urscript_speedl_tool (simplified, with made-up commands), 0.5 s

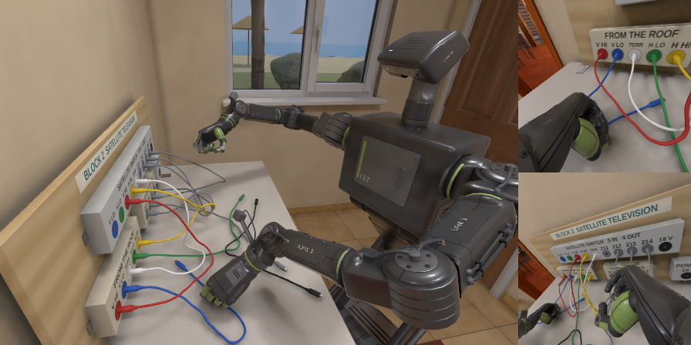R -149 335 788, 14 58 -80, -98 1 -17, 10, tips 17 29 106, 18 65 108, 6 44 74, -10 40 66, -21 39 59. L -100 569 460, -37 87 33, 66 0 75, 0, tips 17 -40 107, 19 -53 108, 6 -43 74, -10 -40 66, -21 -39 60. Base. Camera 574, 1 45 89, 100 -3 0

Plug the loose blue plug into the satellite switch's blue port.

right: speedl(in_tool([0.000, 0.000, 0.000, 0.00, 0.00, 0.00]), a=5)
right: rq_move(228)
right: set_thumb([0.000, 0.000, 0.000])
right: set_index([0.000, 0.000, 0.000])
right: set_middle([0.000, 0.000, 0.000])
right: set_ring([0.000, 0.000, 0.000])
right: set_little([0.000, 0.000, 0.000])
left: speedl(in_tool([-0.080, 0.021, -0.027, 0.00, 0.00, 0.00]), a=5)
left: rq_move(255)
left: set_thumb([0.002, -0.008, -0.006])
left: set_index([0.003, 0.007, -0.004])
left: set_middle([0.000, 0.001, -0.006])
left: set_ring([0.000, 0.000, -0.005])
left: set_little([0.002, -0.001, -0.007])
set_base([0.000, 0.000, 0.000])
